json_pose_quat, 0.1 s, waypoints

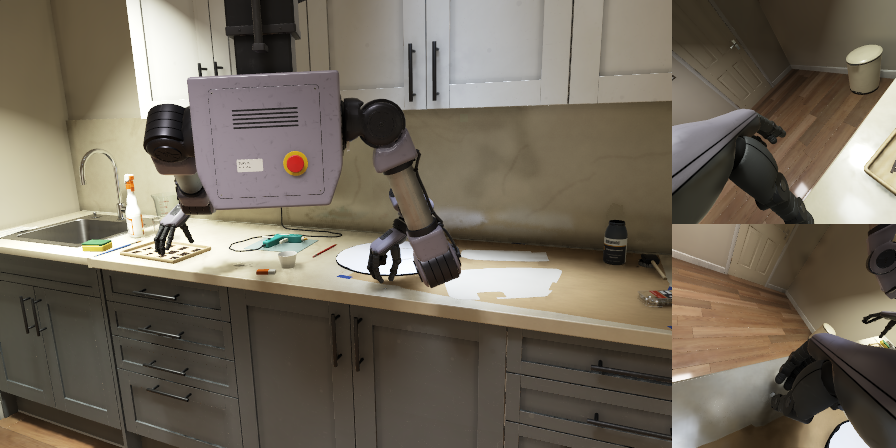R 338 -248 35, 0 0 -100, -23 97 0, 15, tips 15 32 124, 22 62 126, 5 62 125, -11 40 65, -27 37 59. L 582 424 92, 8 0 -100, 71 -70 6, 96, tips 15 12 123, 26 -105 124, 5 -106 125, -16 -106 122, -40 -102 103. Base. Camera -1107 -146 536, 97 2 -23, 1 -100 -5
{"right": {"position": [0.338, -0.248, 0.035], "rotation": [0.002, 0.115, -0.993, 0.001], "gripper": 0.015, "thumb": [0.015, 0.032, 0.124], "index": [0.022, 0.062, 0.126], "middle": [0.005, 0.062, 0.125], "ring": [-0.011, 0.040, 0.065], "little": [-0.027, 0.037, 0.059]}, "left": {"position": [0.582, 0.424, 0.092], "rotation": [0.015, 0.922, 0.385, 0.038], "gripper": 0.096, "thumb": [0.015, 0.012, 0.123], "index": [0.026, -0.105, 0.124], "middle": [0.005, -0.106, 0.125], "ring": [-0.016, -0.106, 0.122], "little": [-0.040, -0.102, 0.103]}, "base": [0.000, 0.000, 0.000]}

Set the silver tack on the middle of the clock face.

{"right": {"position": [0.337, -0.248, 0.026], "rotation": [0.000, 0.112, -0.994, 0.002], "gripper": 0.019, "thumb": [0.015, 0.029, 0.125], "index": [0.022, 0.064, 0.125], "middle": [0.005, 0.063, 0.126], "ring": [-0.012, 0.040, 0.066], "little": [-0.027, 0.037, 0.060]}}
